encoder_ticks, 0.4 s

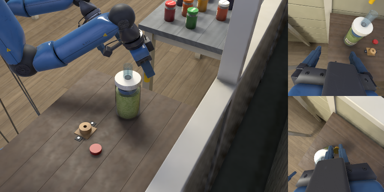R joints 10 11 110 4 -99 -10, 560 -282 248, 40 1 -92, 2 -100 0, 20. L joints -19 -2 106 25 -66 -36, 501 -19 185, 43 -56 -71, -79 -61 0, 94. Torso joints 803. Base. Camera 272 -1118 916, 24 71 -66, 96 -29 3
2159,2177,3301,2096,927,1938,20,1836,2027,3249,2337,1296,1635,94,803,0,0,2048

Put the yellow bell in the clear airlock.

2058,2136,3443,2057,826,2027,19,1835,2027,3249,2336,1296,1636,94,803,0,0,2048
